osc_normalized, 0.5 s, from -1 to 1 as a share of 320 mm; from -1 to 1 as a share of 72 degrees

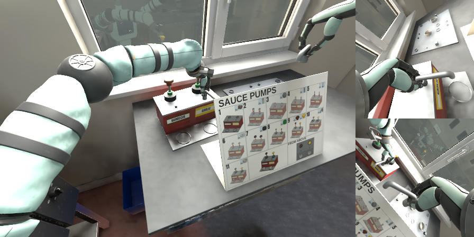R 661 -234 347, 4 -2 -100, 79 61 2, 4, tips 13 31 104, 20 46 105, 5 48 106. L 701 36 162, -8 -7 -99, -94 34 6, 3, tips 12 -30 105, 20 -49 106, 6 -43 104. Base. Head 13 31. Camera 189 19 485, 71 19 -68, 22 -97 -5

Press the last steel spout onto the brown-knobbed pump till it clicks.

[-0.001, 0.000, 0.001, 0.000, 0.000, 0.000, 1.00, 0.000, 0.000, 0.000, 0.000, 0.000, 0.000, 0.000, 0.000, 0.000, 0.000, -0.002, -0.041, 0.000, 0.000, 0.000, 1.00, -0.001, -0.016, -0.008, -0.001, 0.008, -0.001, -0.001, 0.008, -0.004, 0.000, 0.000, 0.000, 0.000, 0.000]
